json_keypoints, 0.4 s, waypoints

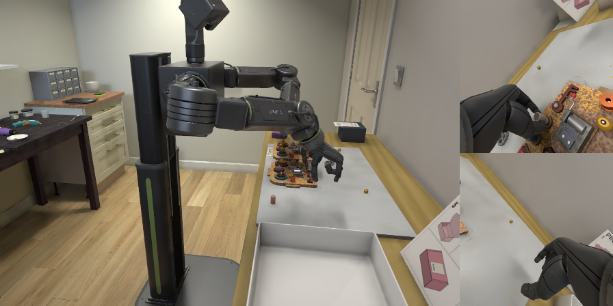R 483 -277 949, 0 1 -100, 98 18 0, 27, tips 13 12 105, 13 67 105, 6 36 63, -8 34 55, -18 32 50. L 467 0 875, 0 0 -100, -97 25 0, 3, tips 13 -28 104, 13 -50 105, 6 -38 52, -8 -35 47, -18 -35 43. Base. Camera 348 -1101 1314, -15 93 -35, 99 16 0
{"right": {"points": [483.1, -278.2, 1068.5, 459.8, -281.3, 948.5, 506.3, -273.0, 948.6], "thumb": [13.0, 11.7, 104.5], "index": [12.7, 66.5, 105.2], "middle": [5.6, 36.4, 62.6], "ring": [-8.3, 33.6, 55.5], "little": [-17.7, 32.5, 50.3]}, "left": {"points": [467.0, 0.5, 994.8, 455.7, 3.2, 874.8, 478.1, -2.6, 874.8], "thumb": [13.0, -28.2, 104.2], "index": [13.0, -50.5, 105.3], "middle": [5.8, -37.5, 52.3], "ring": [-8.0, -35.2, 47.1], "little": [-18.1, -34.9, 42.8]}, "base": [0.0, 0.0, 0.000]}

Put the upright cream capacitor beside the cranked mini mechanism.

{"right": {"points": [483.1, -278.1, 1068.6, 459.6, -281.4, 948.6, 506.4, -273.0, 948.6], "thumb": [13.1, 11.3, 104.5], "index": [12.7, 66.5, 105.3], "middle": [5.6, 36.4, 62.7], "ring": [-8.3, 33.7, 55.5], "little": [-17.4, 32.4, 50.4]}, "left": {"points": [466.6, 1.7, 989.7, 456.7, 3.7, 869.7, 476.1, -1.3, 869.7], "thumb": [13.9, -40.7, 100.3], "index": [14.6, -39.3, 101.3], "ring": [-8.1, -35.4, 46.9], "little": [-17.6, -34.1, 43.4]}}
